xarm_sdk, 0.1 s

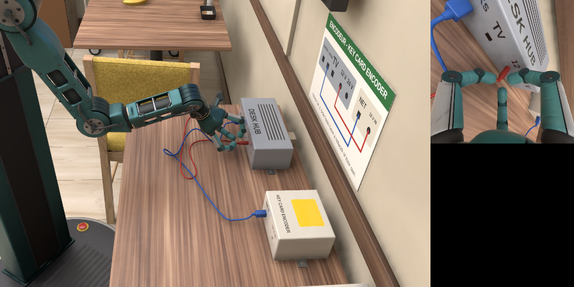R 492 377 48, 69 34 -64, 70 -56 45, 23, tips 0 -21 136, 16 9 136, -17 10 136. Base. Camera 887 -582 855, -35 70 -62, 87 49 7
arm.set_servo_cartesian([491.5, 376.9, 48.1, 145.0, -38.7, 74.7])
arm.set_gripper_position(133)
arm.move_thumb(0.0, -20.7, 136.2)
arm.move_index(16.3, 9.4, 136.0)
arm.move_middle(-17.4, 10.0, 136.0)
base.move(0.0, 0.0, 0.0)

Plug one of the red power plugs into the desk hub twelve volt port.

arm.set_servo_cartesian([484.4, 375.6, 63.3, 145.1, -38.7, 74.6])
arm.set_gripper_position(141)
arm.move_thumb(0.0, -21.1, 136.3)
arm.move_index(16.8, 9.8, 136.0)
arm.move_middle(-17.4, 10.2, 135.9)
